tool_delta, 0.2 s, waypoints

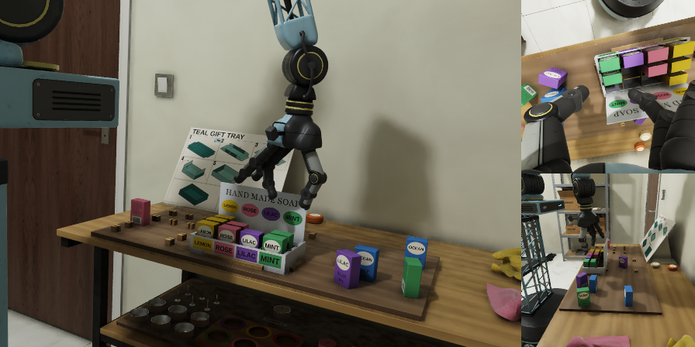R 78 195 984, -3 100 3, -76 -4 65, 66, tips 0 -44 176, 30 125 157, 0 45 178, -30 125 157. Base. Camera 1155, 1 15 99, 100 -8 0

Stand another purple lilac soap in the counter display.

R490436484501499515499t500500500i500499500m500498500r500500499 B500500500
